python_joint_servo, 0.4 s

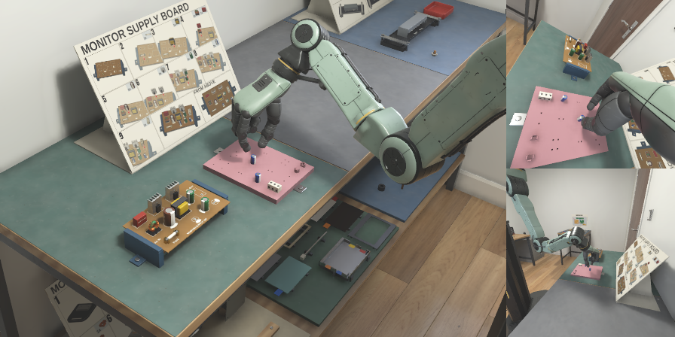R joints 51 21 94 40 -104 -68, 504 -312 68, 3 2 -100, 86 51 3, 8, tips 19 37 149, 21 76 150, 8 52 89, -13 48 80. Torso joints 634. Camera 479 887 876, 2 -81 -59, -100 -6 6
arm.servo_j([0.887, 0.373, 1.632, 0.693, -1.818, -1.179])
arm.gripper.move(0.008)
arm.move_thumb(0.019, 0.037, 0.149)
arm.move_index(0.021, 0.076, 0.150)
arm.move_middle(0.008, 0.052, 0.089)
arm.move_ring(-0.013, 0.048, 0.080)
torso.move(0.634)

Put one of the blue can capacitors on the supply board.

arm.servo_j([0.887, 0.367, 1.619, 0.689, -1.803, -1.191])
